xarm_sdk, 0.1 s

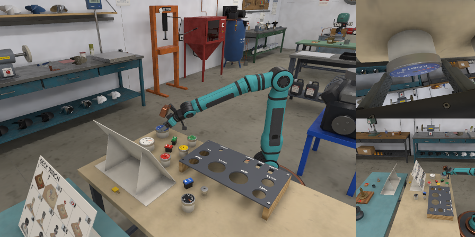R 483 -556 901, 33 -69 -65, 90 44 0, 90. Base. Camera 1383 393 1603, -67 -60 -44, -66 75 -1
arm.set_servo_cartesian([482.6, -555.5, 901.2, -179.9, 49.8, 116.0])
arm.set_gripper_position(699)
base.move(0.0, 0.0, 0.0)

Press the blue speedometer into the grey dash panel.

arm.set_servo_cartesian([482.4, -555.7, 900.5, -179.9, 49.8, 116.0])
arm.set_gripper_position(621)
